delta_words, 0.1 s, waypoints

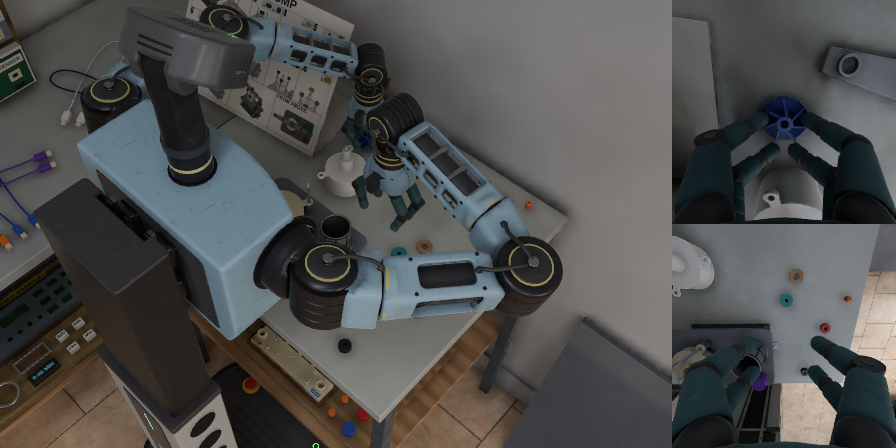R 87 1028 789, -1 100 0, 73 0 -69, 55, tips 19 -36 131, 19 36 131, -19 35 131, -19 -36 131. L 65 1210 1118, 0 100 0, 87 0 -50, 33, tips 19 25 131, 19 -24 131, -19 -12 128, -19 12 128. Base. Camera 1230, 0 81 59, 100 0 0

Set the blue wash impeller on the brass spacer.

R right 0 ccw 1 open 1i500501500m500501500r500499500 L right 1 up 66 tipaway 0 close 15t500492498i500512496m500501499r500500499 B500500500
